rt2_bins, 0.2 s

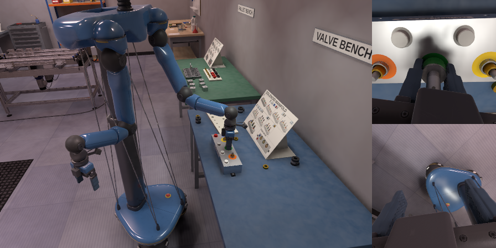R 44 -513 153, 0 0 -100, -99 12 0, 94. L 565 87 77, 0 0 -100, -29 96 0, 35. Base. Camera 798 -1105 959, -33 79 -52, 93 37 -3

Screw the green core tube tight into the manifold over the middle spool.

0 128 128 128 128 128 128 0 128 128 128 128 128 69 185 128 128 128
